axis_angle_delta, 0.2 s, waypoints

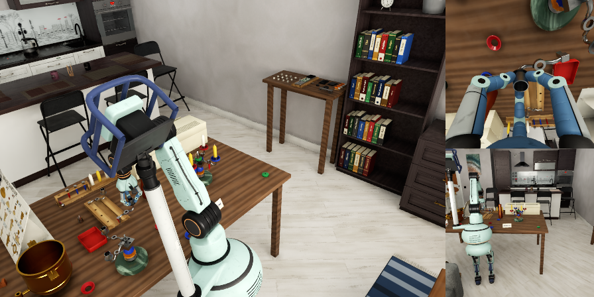R 415 -26 226, 2 -3 -100, 77 63 0, 20, tips 0 -17 145, 16 10 146, -16 9 146. Base. Camera -653 731 1230, 48 -71 -52, -84 -53 -6

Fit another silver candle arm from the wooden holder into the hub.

position: -4.6 1.4 1.3; rotation: -0.10 0.16 0.98 3.0; gripper: 0.5; thumb: 0.0 1.8 -1.0; index: -2.7 -1.7 -1.9; middle: 2.8 -1.4 -1.8
base: 0.0 0.0 0.0
